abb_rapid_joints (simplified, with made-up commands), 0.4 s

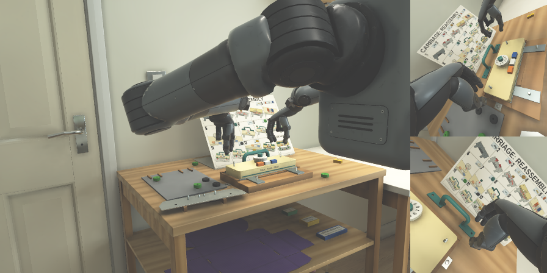R joints 64 69 -76 92 65 -42 39, 689 -278 110, -1 0 -100, 98 19 -1, 41, tips 17 18 124, 26 75 125, 6 75 125, -13 40 67. L joints 59 43 -63 100 53 -57 31, 622 1 124, 2 0 -100, -77 64 -1, 23, tips 17 -27 124, 25 -66 125, 6 -66 124, -13 -40 67. Torso joints 681. Base. Camera -252 546 356, 87 -46 -18, -47 -88 -4
T_ROB_R: MoveAbsJ [63.8,68.8,-76.0,92.3,64.6,-41.8,38.6], v10, fine, tool0;
T_ROB_R: g_MoveTo 40.6;
T_ROB_R: Set_thumb [16.8,18.0,123.8];
T_ROB_R: Set_index [26.1,75.1,124.6];
T_ROB_R: Set_middle [5.6,75.2,124.6];
T_ROB_R: Set_ring [-13.1,40.4,66.8];
T_ROB_L: MoveAbsJ [59.0,42.7,-62.8,100.1,52.5,-56.9,30.6], v10, fine, tool0;
T_ROB_L: g_MoveTo 22.7;
T_ROB_L: Set_thumb [17.1,-27.0,123.9];
T_ROB_L: Set_index [25.3,-66.3,125.1];
T_ROB_L: Set_middle [5.6,-66.1,124.5];
T_ROB_L: Set_ring [-13.1,-40.0,66.6];
Set_torso [680.9];
Set_base [0.0,0.0,0.0];

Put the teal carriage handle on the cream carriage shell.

T_ROB_R: MoveAbsJ [66.1,54.6,-76.1,84.5,52.8,-50.7,56.6], v300, fine, tool0;
T_ROB_R: g_MoveTo 26.1;
T_ROB_R: Set_thumb [17.8,29.9,121.8];
T_ROB_R: Set_index [25.9,67.9,123.5];
T_ROB_R: Set_middle [5.6,68.2,122.7];
T_ROB_R: Set_ring [-13.1,40.4,64.8];
T_ROB_L: MoveAbsJ [52.0,55.8,-57.8,107.5,55.1,-55.3,29.3], v300, fine, tool0;
T_ROB_L: g_MoveTo 23.2;
T_ROB_L: Set_thumb [17.2,-27.1,123.9];
T_ROB_L: Set_index [25.6,-66.3,125.1];
T_ROB_L: Set_middle [5.6,-65.3,124.4];
T_ROB_L: Set_ring [-13.2,-40.4,65.9];
